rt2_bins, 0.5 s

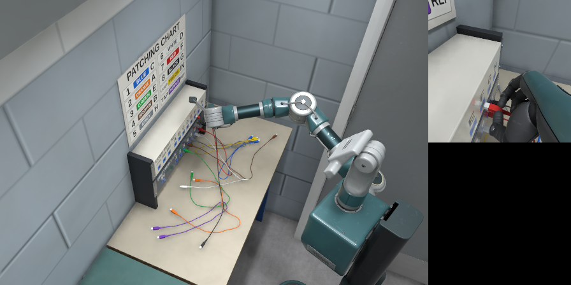R 755 -85 208, 50 11 -86, 30 -95 5, 0, tips 18 35 106, 19 56 108, 7 45 63, -10 43 56, -22 42 51. Base. Camera -102 791 1345, 46 -52 -72, -72 -69 4

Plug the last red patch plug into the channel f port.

0 132 130 128 128 128 128 255 128 128 128 128 128 128 128 128 128 128 128 128 128 128 128 128 128 128
